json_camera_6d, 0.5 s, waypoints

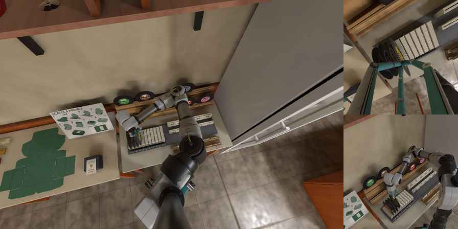R -283 143 1100, 3 43 90, 71 63 -33, 0, tips 0 -3 199, 6 4 199, -4 3 199. Base. Head -49 64. Camera 1270, 0 -43 -90
{"arm": {"position": [-0.283, 0.143, 1.100], "rotation": [0.707, -0.649, 0.281, 0.706, 0.629, -0.325], "gripper": 0.000, "thumb": [0.000, -0.003, 0.199], "index": [0.006, 0.004, 0.199], "middle": [-0.004, 0.003, 0.199]}, "base": [0.000, 0.000, 0.000], "head": [-0.850, 1.121]}

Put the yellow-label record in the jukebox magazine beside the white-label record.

{"arm": {"position": [-0.282, 0.162, 1.136], "rotation": [0.707, -0.649, 0.281, 0.706, 0.630, -0.324], "gripper": 0.026, "thumb": [0.000, 0.016, 0.191], "index": [-0.017, -0.012, 0.187], "middle": [0.018, -0.011, 0.187]}, "base": [0.000, 0.000, 0.000], "head": [-0.848, 1.121]}
